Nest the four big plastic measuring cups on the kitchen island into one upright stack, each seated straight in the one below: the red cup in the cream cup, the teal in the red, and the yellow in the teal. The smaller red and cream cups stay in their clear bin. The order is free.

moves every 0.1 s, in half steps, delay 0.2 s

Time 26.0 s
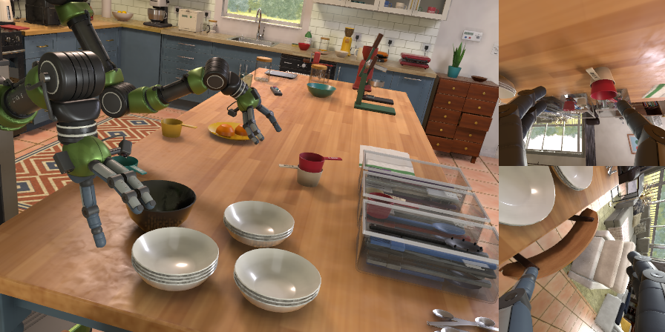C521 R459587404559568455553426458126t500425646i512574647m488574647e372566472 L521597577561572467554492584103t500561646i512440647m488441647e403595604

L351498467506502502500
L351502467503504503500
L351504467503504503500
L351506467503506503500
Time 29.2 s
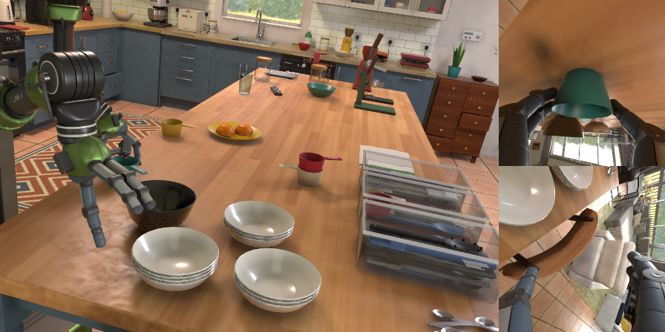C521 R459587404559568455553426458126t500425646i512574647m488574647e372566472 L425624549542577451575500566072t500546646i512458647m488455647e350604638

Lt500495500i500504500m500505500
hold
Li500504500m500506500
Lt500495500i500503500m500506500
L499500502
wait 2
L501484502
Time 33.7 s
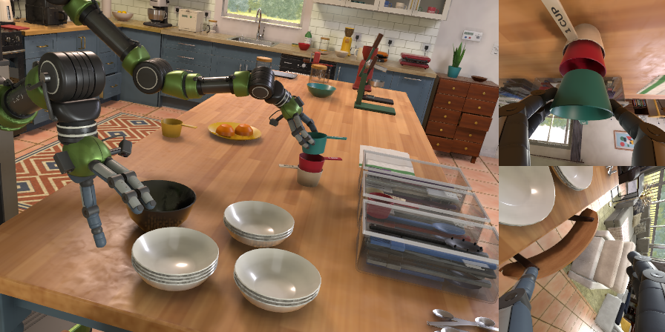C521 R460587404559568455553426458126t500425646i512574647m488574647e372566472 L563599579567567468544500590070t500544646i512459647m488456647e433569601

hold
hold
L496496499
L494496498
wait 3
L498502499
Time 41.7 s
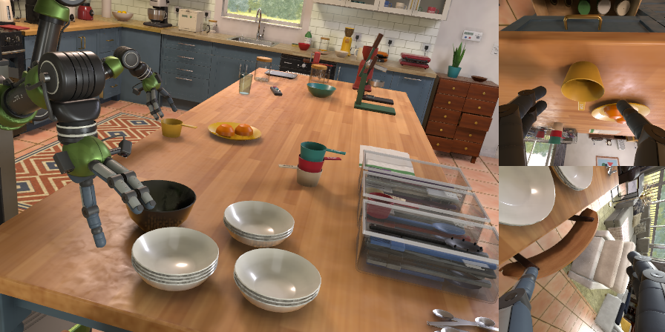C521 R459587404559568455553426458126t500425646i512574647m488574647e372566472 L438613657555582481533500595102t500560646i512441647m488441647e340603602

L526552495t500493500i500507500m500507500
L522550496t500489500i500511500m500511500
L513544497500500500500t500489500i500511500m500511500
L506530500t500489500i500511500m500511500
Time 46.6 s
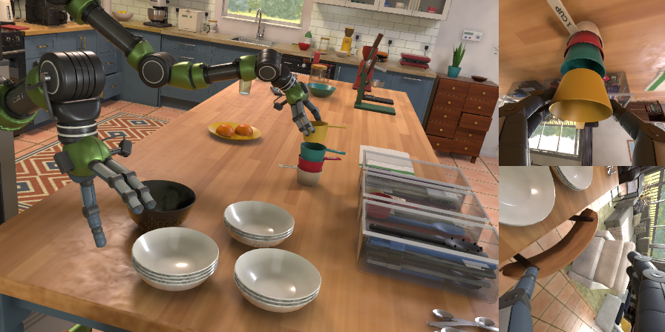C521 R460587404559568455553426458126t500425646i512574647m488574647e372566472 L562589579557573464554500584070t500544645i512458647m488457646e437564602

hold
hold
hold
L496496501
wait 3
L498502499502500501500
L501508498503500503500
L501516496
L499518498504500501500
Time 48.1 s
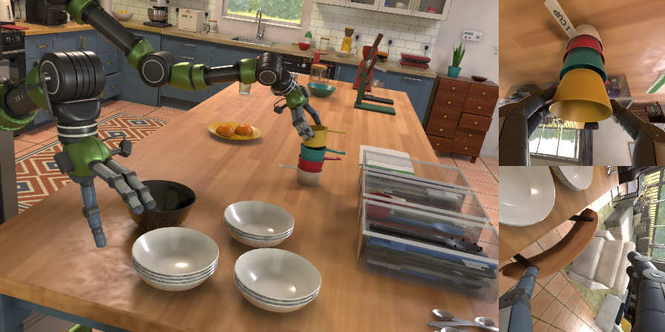C521 R460587404559568455553426458126t500425646i512574647m488574647e372566472 L562593578556575465554499584070t500544645i512458647m488457646e437564601

L503504497512500518500
L503504497511500520500
L501506498508500515500
L498508499
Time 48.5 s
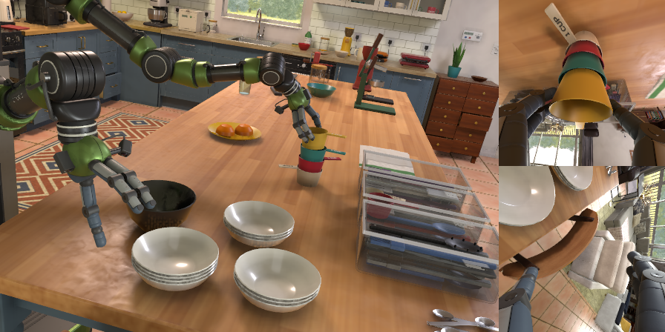C521 R460587404559568455553426458126t500425646i512574647m488574647e372566472 L563594578550581469554499584070t500544645i512458647m488457646e441557600

L498510501
L496510501
L498508501
L496508501t500496500i500503500m500503500
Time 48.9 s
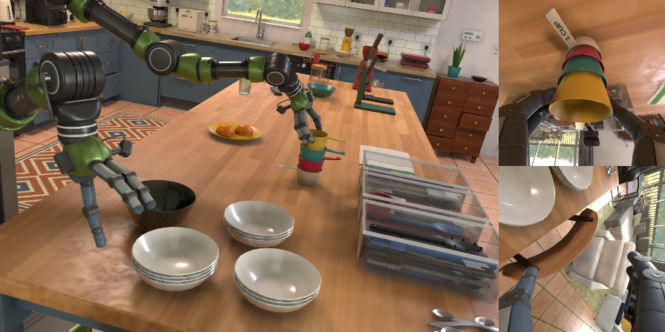C521 R460587404559568455553426458126t500425646i512574647m488574647e372566472 L563596578547583471554499584070t500544645i512458647m488457646e443553599

L496508501t500499500i500501500m500501500
Lt500501500i500499500m500499500
Lt500502500i500498500m500498500
Lt500503500i500496500m500497500
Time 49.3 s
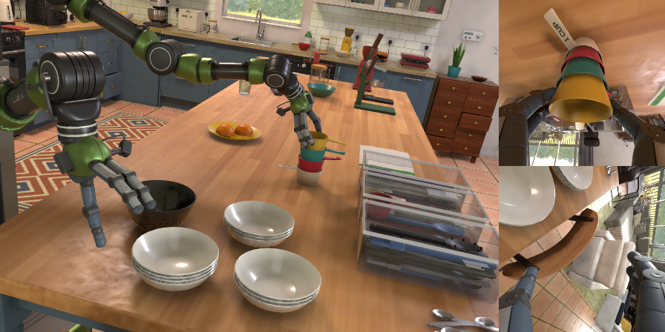C521 R460587404559568455553426458126t500425646i512574647m488574647e372566472 L563598578547583471554499584071t500545645i512457647m488456646e443553599

Lt500504500i500495500m500495500
Lt500509500i500490500m500491500
L496498501
hold
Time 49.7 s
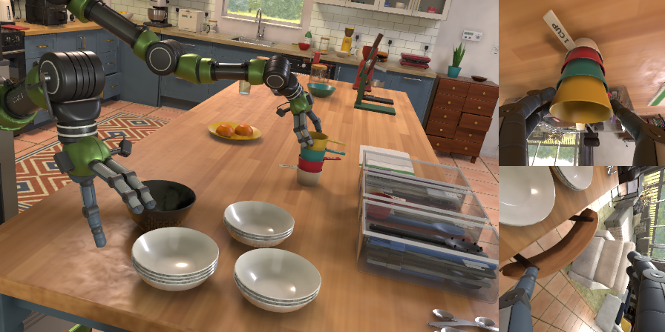C521 R460587404559568455553426458126t500425646i512574647m488574647e372566472 L563598578547583471554499584082t500550646i512451647m488451647e443554599

hold
L491484504t500506500i500494500m500494500
L485470508m500494500
L478450513
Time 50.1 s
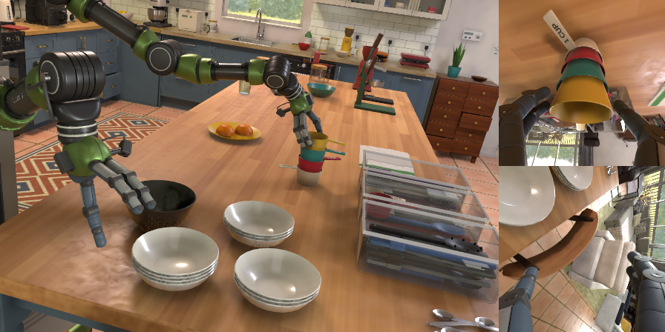C521 R460587404559568455553426458126t500425646i512574647m488574647e372566472 L563598578547583471554499584095t500556646i512445647m488445647e442554599

L470434517
L463414521
L458402526
L458398526
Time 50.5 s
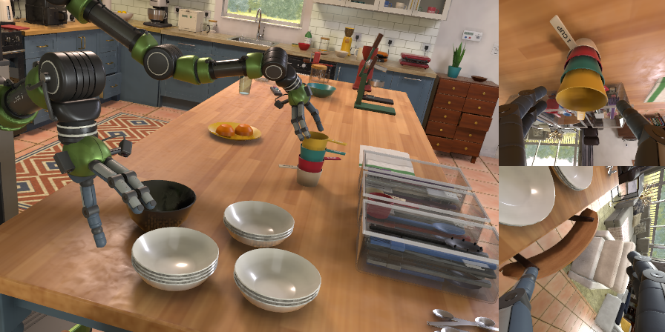C521 R460587404559568455553426458126t500425646i512574647m488574647e372566472 L560589580547583471554499584103t500560646i512441647m488441647e440559600

L460404524
L466422520
L473440513
L483464508
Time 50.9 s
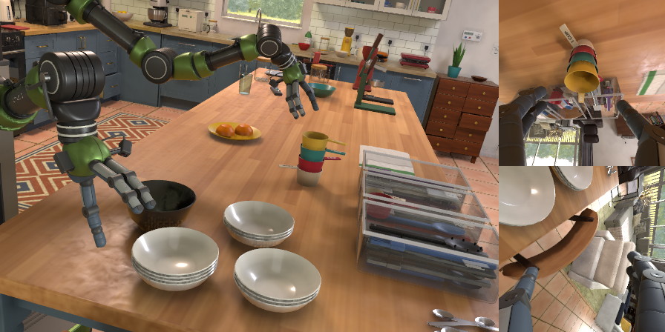C521 R459587404559568455553426458126t500425646i512574647m488574647e372566472 L554575583547583471554499584103t500560646i512441647m488441647e439561601

hold
L495492503
hold
hold
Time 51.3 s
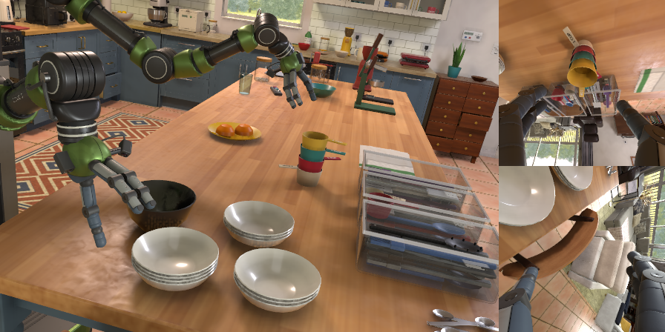C521 R460587404559568455553426458126t500425646i512574647m488574647e372566472 L552569585547583471554499584103t500560646i512441647m488441647e439561602

hold
hold
hold
hold
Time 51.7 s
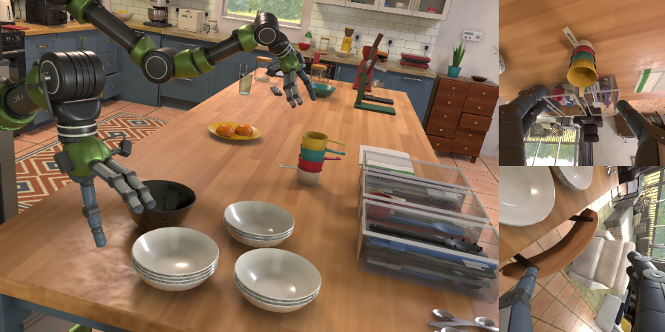C521 R460587404559568455553426458126t500425646i512574647m488574647e372566472 L552569585547583471554499584103t500560646i512441647m488441647e439561602

hold
hold
hold
hold
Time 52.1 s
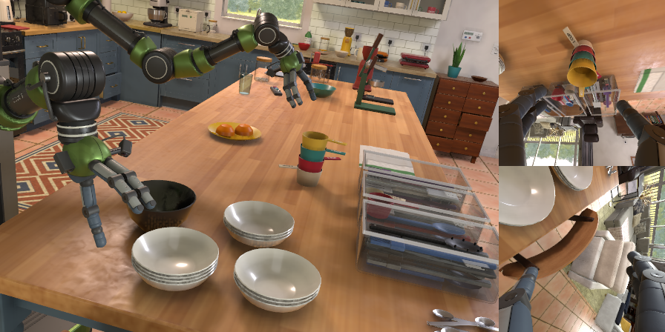C521 R460587404559568455553426458126t500425646i512574647m488574647e372566472 L552569585547583471554499584103t500560646i512441647m488441647e439561602

done
